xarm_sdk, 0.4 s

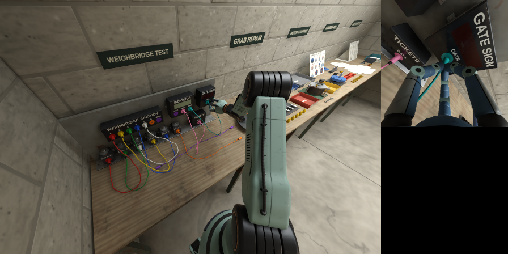R 617 -362 1058, 94 -2 -34, 15 -87 47, 2, tips 0 -9 146, 5 3 145, -10 6 147. Base. Camera 38 167 1567, 62 -38 -69, -52 -85 0
arm.set_servo_cartesian([617.2, -361.9, 1058.0, 125.5, -54.6, 58.8])
arm.set_gripper_position(10)
arm.move_thumb(0.0, -9.1, 146.2)
arm.move_index(4.6, 3.2, 144.7)
arm.move_middle(-10.1, 6.3, 147.1)
base.move(0.0, 0.0, 0.0)

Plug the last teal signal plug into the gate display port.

arm.set_servo_cartesian([625.5, -362.1, 1056.6, 101.3, -59.6, 80.0])
arm.set_gripper_position(0)
arm.move_thumb(0.0, -2.6, 143.5)
arm.move_index(0.1, 0.0, 141.9)
arm.move_middle(-0.3, 0.2, 141.9)
base.move(0.1, 0.0, 0.0)
